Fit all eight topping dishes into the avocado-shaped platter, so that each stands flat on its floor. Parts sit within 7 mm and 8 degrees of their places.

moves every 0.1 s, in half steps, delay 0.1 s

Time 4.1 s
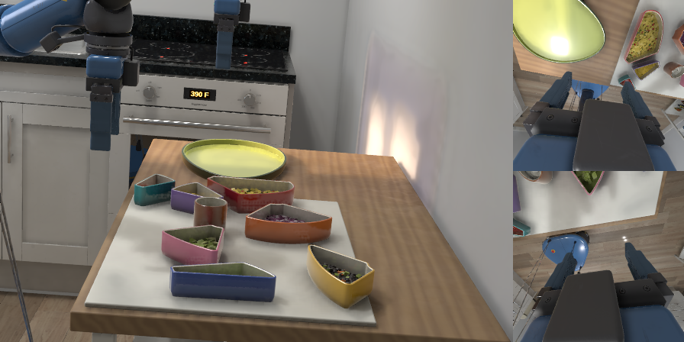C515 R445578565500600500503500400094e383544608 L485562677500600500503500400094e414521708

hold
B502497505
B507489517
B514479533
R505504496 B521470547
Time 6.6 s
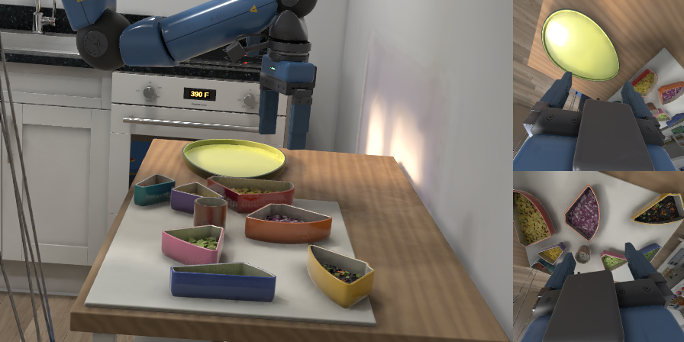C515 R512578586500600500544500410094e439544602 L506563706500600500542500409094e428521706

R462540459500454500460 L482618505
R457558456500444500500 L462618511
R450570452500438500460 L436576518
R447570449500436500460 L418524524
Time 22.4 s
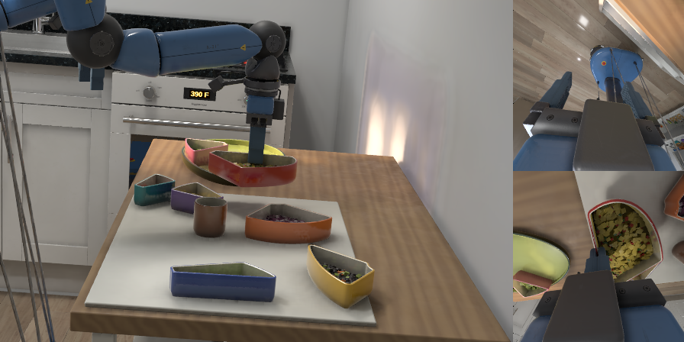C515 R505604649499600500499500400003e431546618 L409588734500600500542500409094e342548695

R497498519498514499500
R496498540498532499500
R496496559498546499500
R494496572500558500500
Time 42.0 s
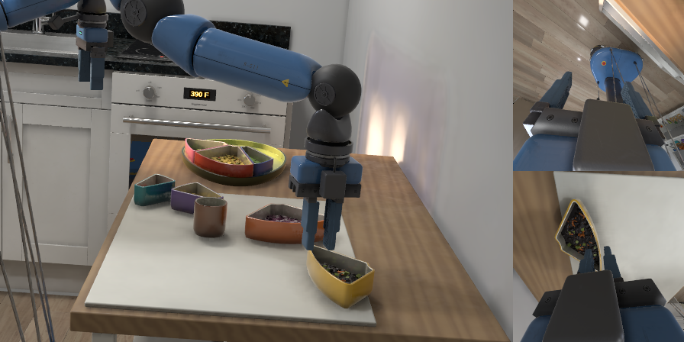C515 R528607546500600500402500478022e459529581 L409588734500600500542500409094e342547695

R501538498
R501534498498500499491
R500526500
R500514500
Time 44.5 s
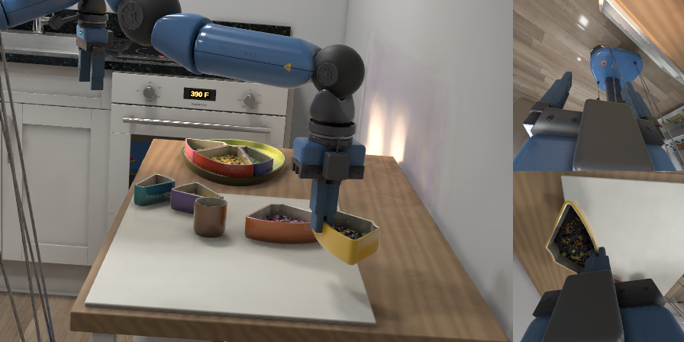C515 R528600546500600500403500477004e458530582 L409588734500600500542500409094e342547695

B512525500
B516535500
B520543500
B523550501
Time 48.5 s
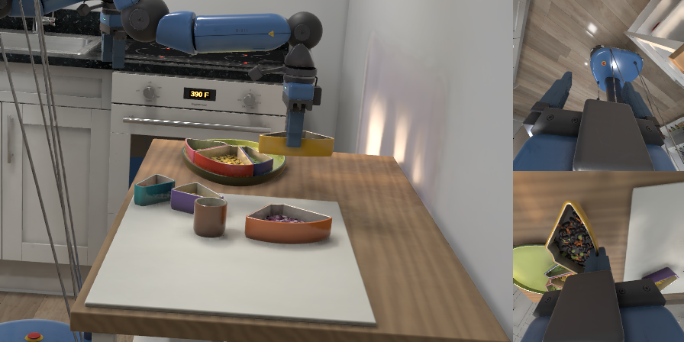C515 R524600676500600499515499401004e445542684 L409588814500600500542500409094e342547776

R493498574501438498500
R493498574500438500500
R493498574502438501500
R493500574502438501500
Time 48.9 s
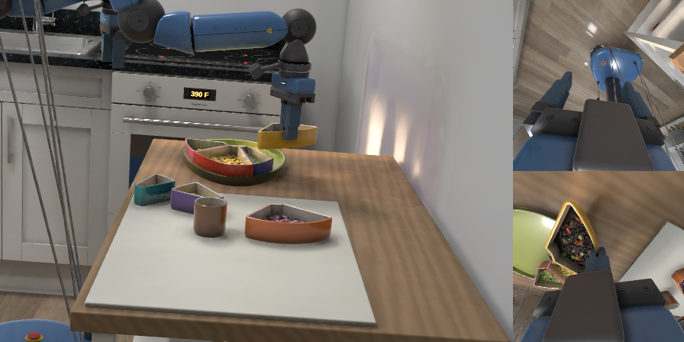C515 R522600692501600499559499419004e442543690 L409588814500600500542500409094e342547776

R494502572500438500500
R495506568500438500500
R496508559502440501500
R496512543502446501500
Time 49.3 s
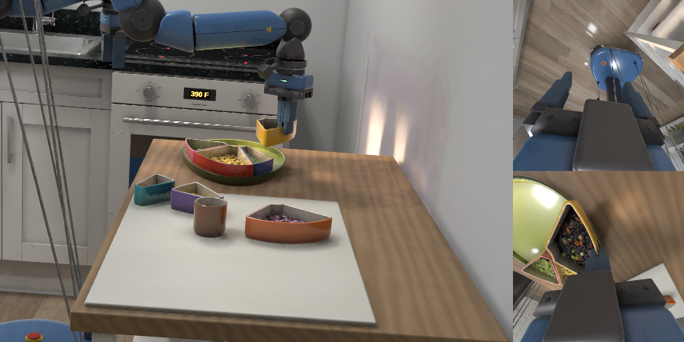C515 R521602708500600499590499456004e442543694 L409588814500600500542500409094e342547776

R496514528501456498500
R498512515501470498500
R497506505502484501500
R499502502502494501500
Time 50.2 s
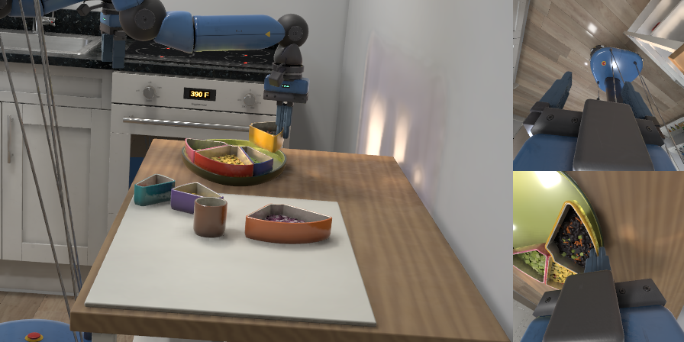C515 R520605713501600500599499486004e442543697 L409588814500600500542500409094e342547776

R501506506502500501500
R501516506
R499526502
R500534500
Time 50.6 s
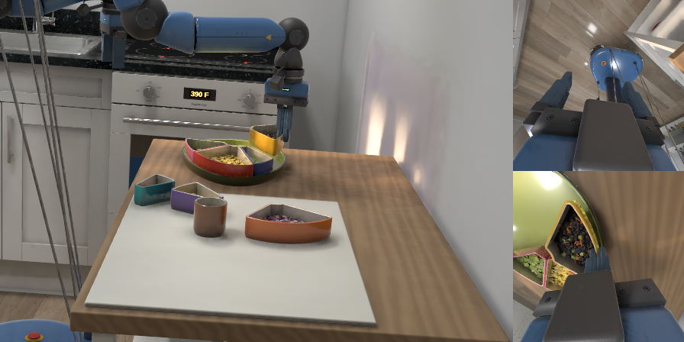C515 R521608714500600501599500486004e443543697 L409588814500600500542500409094e342547776

R498538499
R500530496
R504518493
R505510496
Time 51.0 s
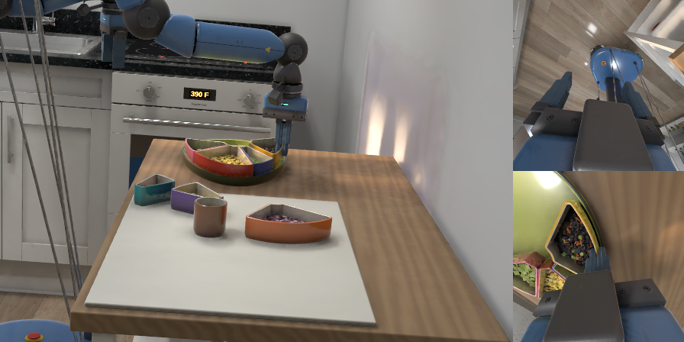C515 R521616714500600501599500486004e444542697 L409588814500600500542500409094e342547776

R501506498
hold
hold
R498500499500498500518
hold
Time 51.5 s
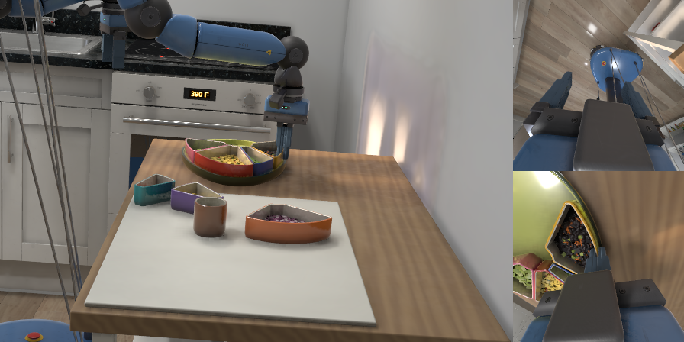C515 R521617713500600500599500486004e445542697 L409588814500600500542500409094e342547776

R500500500500500500500
R500500500
hold
hold
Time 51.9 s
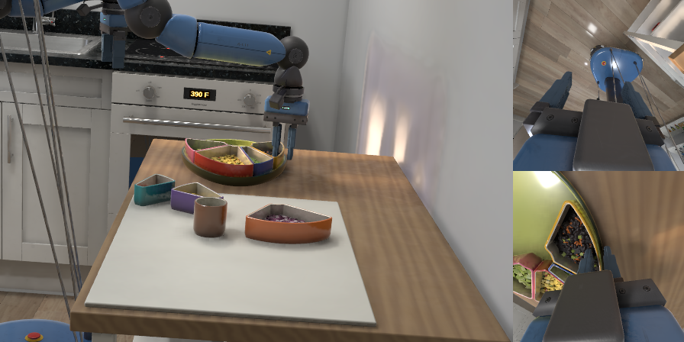C515 R521617713500600500599500486022e445542697 L409588814500600500542500409094e342547776

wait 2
R500476500
R498454496
R488446474
R475450446
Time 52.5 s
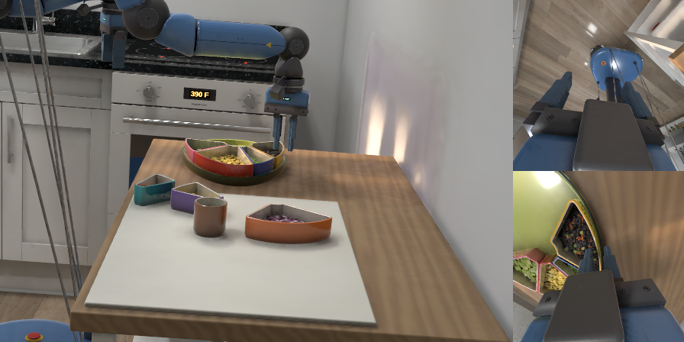C515 R521610712501600500599500486022e443542697 L409588814500600500542500409094e342547776

R464466422500494500500
R459484408500488500500
R457494401499482502500
R457498401499478502500
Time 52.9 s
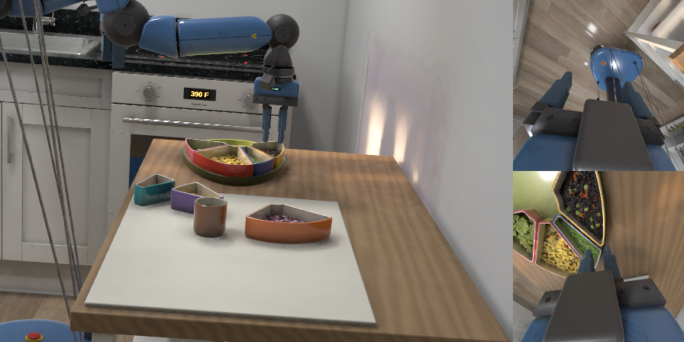C515 R513604695501600501600499492022e434546691 L409588814500600500542500409094e342547776

R457500401500476500500
R458502402500474500500
R458500402497474501500
R457500401497476501500
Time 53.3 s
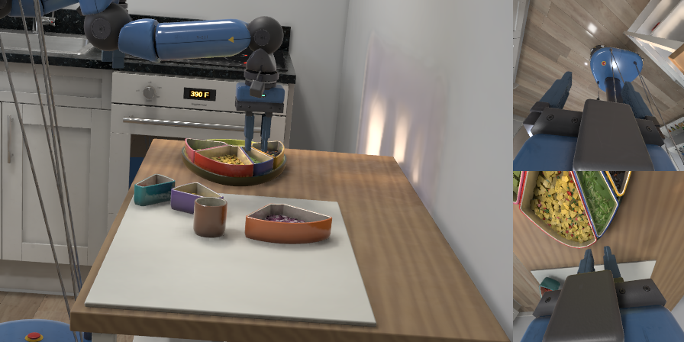C515 R504604673500600501599499511022e426548686 L409588814500600500542500409094e342547775

R457500401499476502500
R457500401500476500500
R458500402498476499500
R458500402497474501500
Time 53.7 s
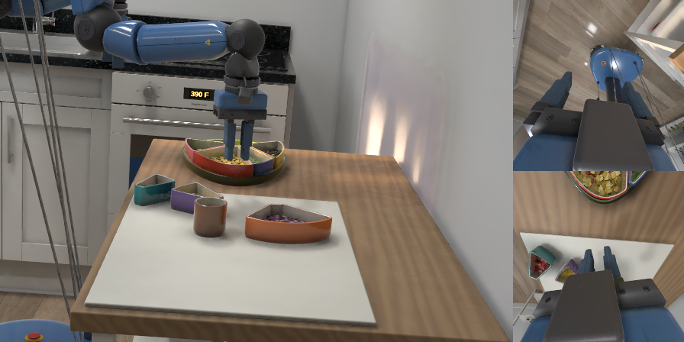C515 R494604651500600501596499529022e421549683 L409588814500600500542500409094e342547776

R463502410497474501500
R467506422498476499500
R473508438500478500500
R481508455499482502500
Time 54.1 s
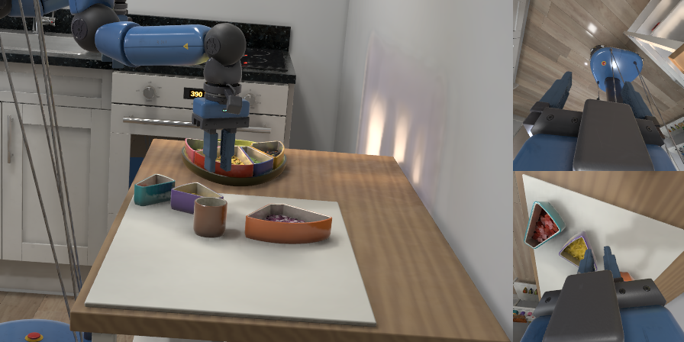C515 R486605632501600501588499547022e421549679 L409588814500600500542500409094e342547776

R490510475497488501500
R495508490497494501500
R498504496
R500502500500498500500
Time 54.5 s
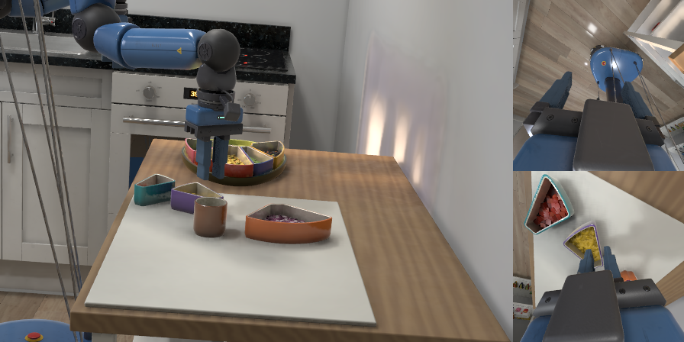C515 R484607627500600500584500554022e422548677 L409588814500600500542500409094e342547776

R500500500
hold
hold
hold
R500516500500502500500
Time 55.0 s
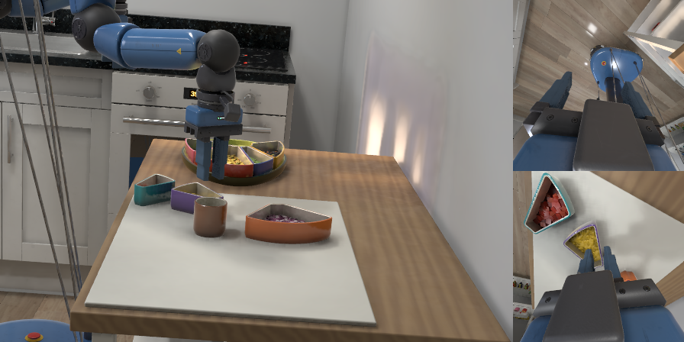C515 R484607627500600500584500554022e422548677 L409588814500600500542500409094e342547776

R500532500
R500538500
R500536500500500500491
R500524500
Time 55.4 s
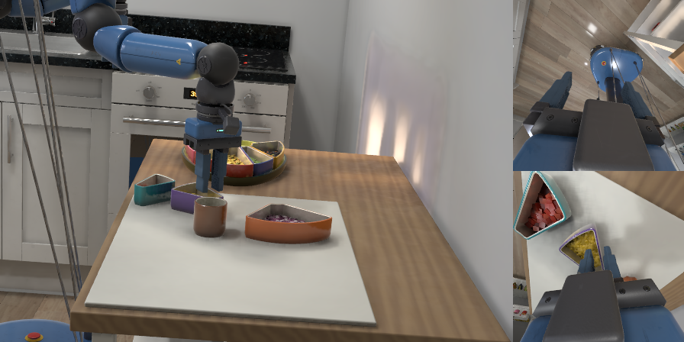C515 R484614627500600500584500554022e422548677 L409588814500600500542500409094e342547776

R500512500
hold
hold
R500500500500500500487
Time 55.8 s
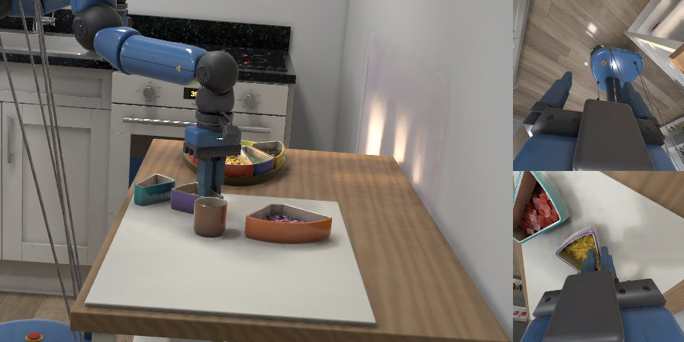C515 R484617627500600500584500554013e422548677 L409588814500600500542500409094e342547776

hold
hold
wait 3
R498486499
R498468499
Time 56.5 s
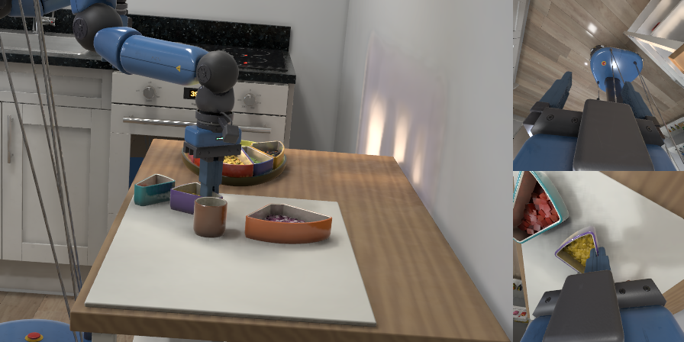C515 R484616627500600500584500554003e422548677 L409588814500600500542500409094e342547776

R500450500
R500442500
R500454500
R500472500
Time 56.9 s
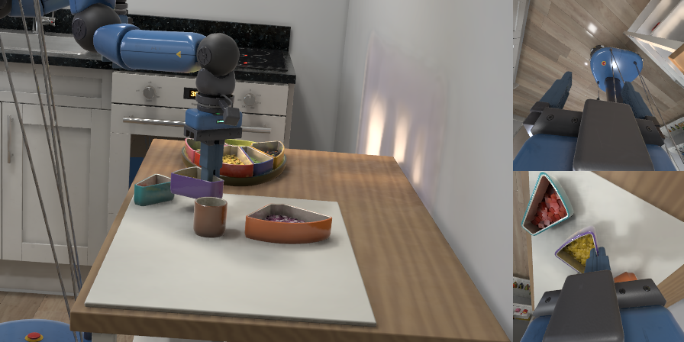C515 R484607627500600500584500554003e422548677 L409588814500600500542500409094e342547776

R500488500
hold
hold
R500498522500498500500
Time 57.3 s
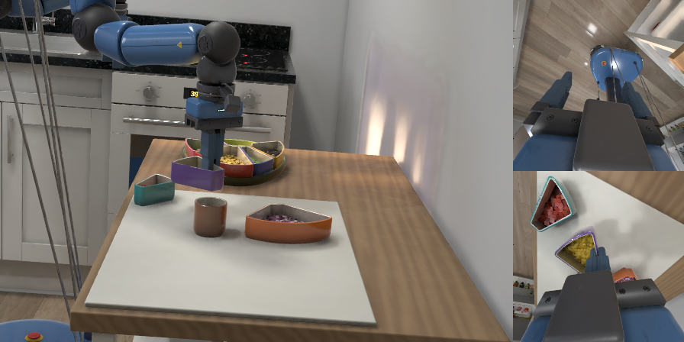C515 R484604627500600500584500554003e422548677 L409588814500600500542500409094e342547776

R499498547500496500500
R498498570500494500500
R498498584500492500500
R498500596500492500500
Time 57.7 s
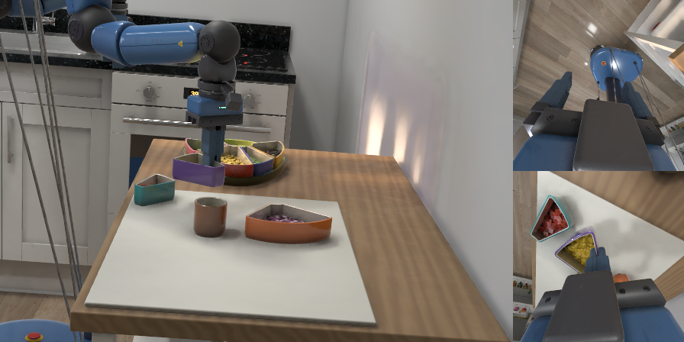C515 R484603636500600500583500556003e418549681 L409588814500600500542500409094e342547776

R497500600500492500500
R497500600502492501500
R497500600502492501500
R498500603502492501500
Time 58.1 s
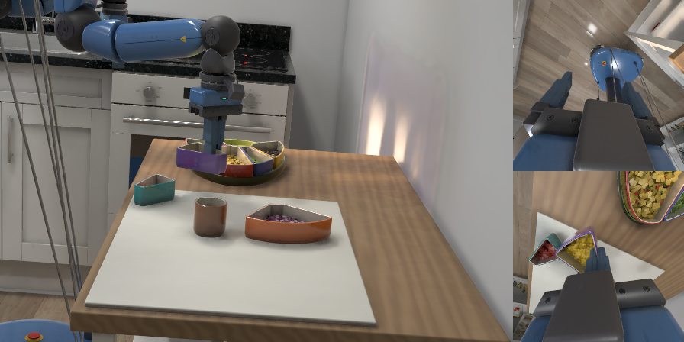C515 R484604658500600500579500561003e410550688 L409588814500600500542500409094e342547776

R500500604501490498500
R498500603501490498500
R498500603502492501500
R501498603502492501500
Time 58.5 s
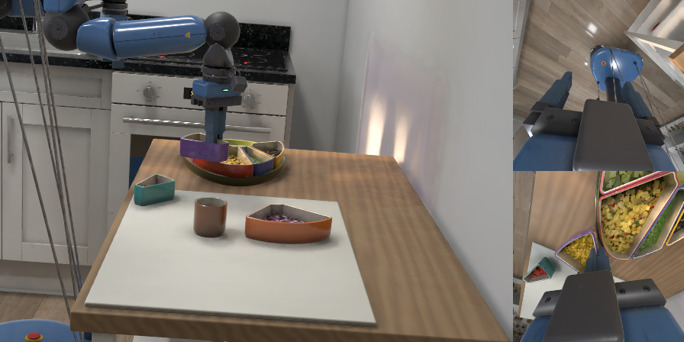C515 R483604680500600499575500567003e404550689 L409588814500600500542500409094e342547776

R501498603502492501500
R501500603502492501500
R501500603500492500500
R498498603500492500500
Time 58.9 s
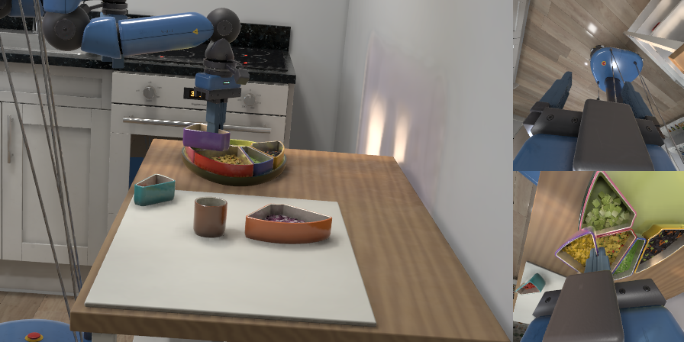C515 R483604700499600500571501570003e405550689 L409588814500600500542500409094e342547776

R499498602503490499500
R501500595503490499500
R500502585502492501500
R500502567502494501500
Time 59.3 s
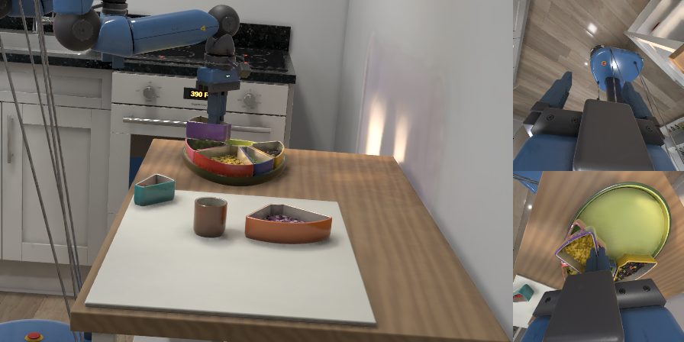C515 R482604725500600500565500576003e410550691 L409588814500600500542500409094e342547776

R502502549500494500500
R501502529500496500500
R500500514
R498500506
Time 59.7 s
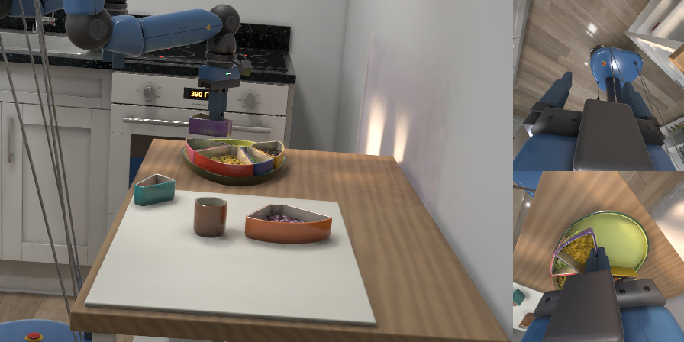C515 R482605736500600500562501578003e415550694 L409588815500600500542500409094e342547776

R501500503500498500500
hold
hold
hold
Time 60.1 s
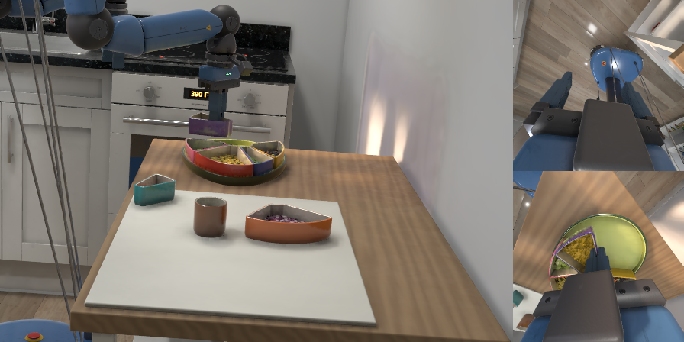C515 R482605737500600500561500579003e415550694 L409588814500600500542500409094e342547776

R502500501
R501504503
R501516503
R500526500
R500534500
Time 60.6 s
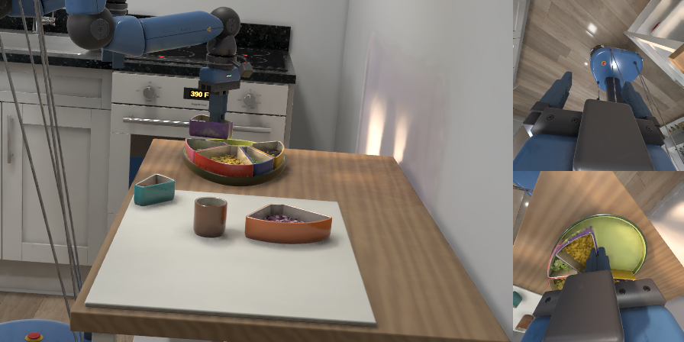C515 R483607738500600500561500579003e416550695 L409588814500600500542500409094e342547776

R498540499
R497532498
R493518496
R495510497
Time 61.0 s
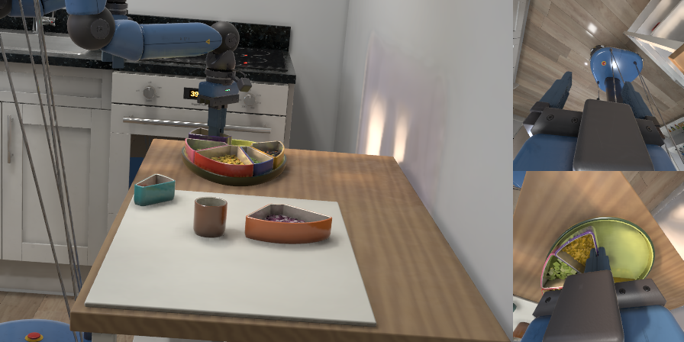C515 R482615738500600500561500579003e416550695 L409588814500600500542500409094e342547776

R497506498
R498502499
hold
hold
R500500500500502500519
